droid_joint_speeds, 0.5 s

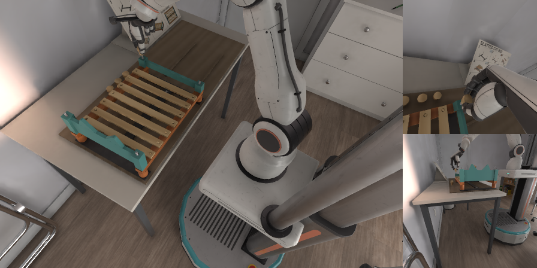R joints 12 26 100 -43 26 46, 721 -170 960, 1 1 -100, 82 -57 0, 22, tips 21 44 177, 34 87 178, 9 89 178, -14 60 80, -31 59 72. Torso joints 541. Base. Camera 81 421 1617, 24 -48 -84, -83 -55 8

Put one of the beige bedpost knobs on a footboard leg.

[0.00, 0.01, 0.01, -0.04, -0.03, 0.05, 0.94, 0.000, 0.000, 0.000, 0.000, 0.000, 0.000, 0.000, 0.000, 0.000, 0.000, 0.000, 0.000, 0.000, 0.000, 0.000, 0.000, 0.000, 0.000, 0.000]
